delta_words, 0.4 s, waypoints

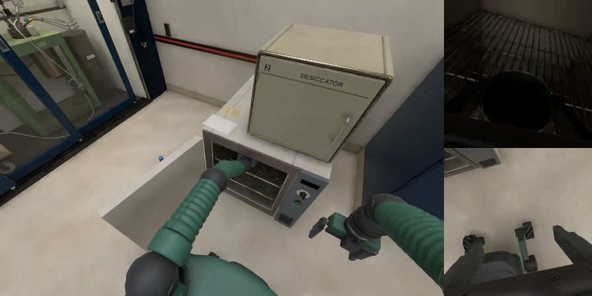R 349 632 153, 0 100 0, 85 0 -53, 110. L 193 880 734, 39 51 76, 89 0 -46, 96. Base. Head 32 48. Camera 1303, 0 75 67, 100 0 0

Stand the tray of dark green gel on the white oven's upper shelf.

R right 0 tipaway 0 L right 1 down 4 away 2 close 14 B500500500 E499500
